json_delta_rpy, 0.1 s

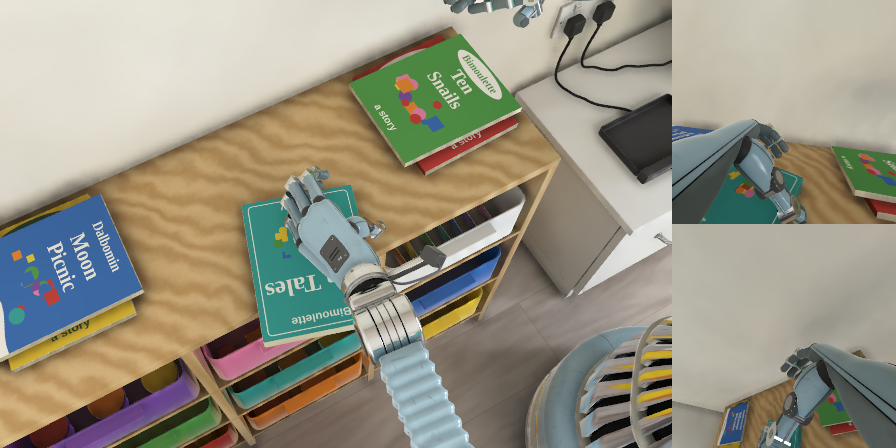R 552 -189 1083, 56 80 -20, 69 -59 -42, 108, tips 16 23 126, 25 155 127, 7 155 127, -11 156 122, -28 156 103. L 677 -21 824, -16 -69 -71, -91 39 -17, 92, tips 16 -33 128, 25 -141 127, 6 -141 127, -11 -142 122, -27 -141 107. Camera 537 438 1685, 15 -43 -89, -96 -28 -2

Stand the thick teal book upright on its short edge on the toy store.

{"right": {"position": {"x": -0.1, "y": -0.4, "z": 0.0}}, "left": {"position": {"x": -6.4, "y": 16.7, "z": 3.7}, "rotation": {"roll": -0.2, "pitch": -3.6, "yaw": 0.8}, "grip": 0.66, "index": {"index_x": 0.0, "index_y": 3.8, "index_z": -0.4}, "middle": {"middle_x": 0.0, "middle_y": 3.3, "middle_z": 0.0}, "ring": {"ring_x": 0.0, "ring_y": 3.2, "ring_z": -0.1}, "little": {"little_x": -0.4, "little_y": 5.5, "little_z": 0.4}}}
